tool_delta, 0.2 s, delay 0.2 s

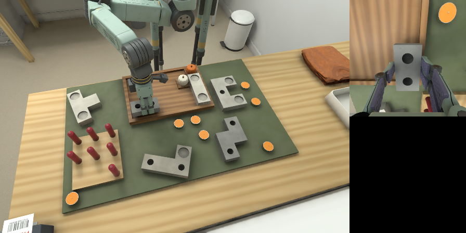R -93 621 440, 0 100 0, 25 0 -97, 52. Base. Camera 701, 2 85 53, 100 -3 0

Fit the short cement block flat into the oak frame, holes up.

R497499503500500501488
